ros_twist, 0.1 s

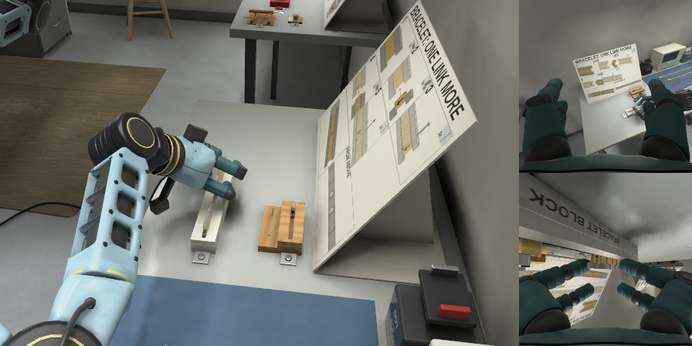R 497 110 42, 64 50 -59, -62 79 0, 31, tips 19 -24 110, 19 23 109, -19 23 109, -19 -23 109. L 387 309 393, 84 -46 -30, -51 -85 -15, 112, tips 19 66 131, 19 -66 131, -19 -66 131, -19 66 131. Base. Camera 461 -543 527, 11 79 -60, 99 -11 3

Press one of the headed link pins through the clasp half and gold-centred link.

right_twist: {linear: {x: 0.002, y: -0.001, z: -0.010}, angular: {x: 0.00, y: 0.00, z: -0.18}}
right_gripper: {position: 0.031}
right_thumb: {thumb_x: 0.000, thumb_y: 0.000, thumb_z: 0.000}
right_index: {index_x: 0.000, index_y: 0.000, index_z: 0.000}
right_middle: {middle_x: 0.000, middle_y: 0.000, middle_z: 0.000}
right_ring: {ring_x: 0.000, ring_y: 0.000, ring_z: 0.000}
left_twist: {linear: {x: 0.000, y: 0.000, z: 0.000}, angular: {x: 0.00, y: 0.00, z: 0.00}}
left_gripper: {position: 0.112}
left_thumb: {thumb_x: 0.000, thumb_y: 0.000, thumb_z: 0.000}
left_index: {index_x: 0.000, index_y: 0.000, index_z: 0.000}
left_middle: {middle_x: 0.000, middle_y: 0.000, middle_z: 0.000}
left_ring: {ring_x: 0.000, ring_y: 0.000, ring_z: 0.000}
cmd_vel: {linear: {x: 0.000, y: 0.000}, angular: {z: 0.00}}
